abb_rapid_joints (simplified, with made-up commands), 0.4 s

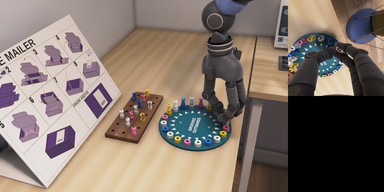R joints 139 38 -119 128 -68 39 25, 540 -161 49, -14 2 -99, -88 46 13, 0, tips 0 -8 176, 15 11 178, -15 3 175. Torso joints 312. Base. Camera 477 541 538, 33 -78 -53, -93 -36 -5
MoveAbsJ [138.6,37.7,-119.0,128.3,-68.4,38.8,24.7], v10, fine, tool0;
g_MoveTo 0.0;
Set_thumb [0.0,-7.7,175.6];
Set_index [15.2,10.8,178.2];
Set_middle [-15.2,2.9,175.5];
Set_torso [311.7];
Set_base [0.0,0.0,0.0];

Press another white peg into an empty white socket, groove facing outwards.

MoveAbsJ [136.9,37.8,-119.3,129.0,-67.8,36.8,25.3], v30, fine, tool0;
Set_thumb [0.0,5.8,169.2];
Set_index [15.2,-3.2,172.9];
Set_middle [-15.2,-2.1,173.4];
Set_base [-0.2,0.0,0.0];
